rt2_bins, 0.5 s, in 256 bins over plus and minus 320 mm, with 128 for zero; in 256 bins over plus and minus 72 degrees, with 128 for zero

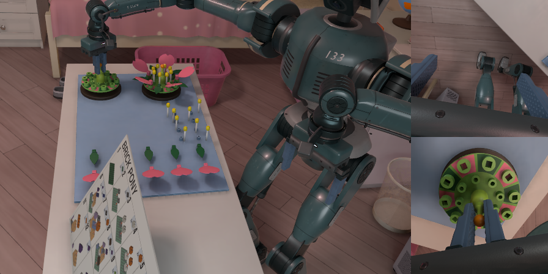R 415 -616 90, 1 0 -100, 99 15 1, 13. L 407 254 257, 0 0 -100, 0 -100 0, 110. Base. Camera 1036 585 858, -55 -57 -61, -77 63 10

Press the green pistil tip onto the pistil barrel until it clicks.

0 128 128 132 128 128 128 255 128 128 128 128 128 128 0 128 128 128
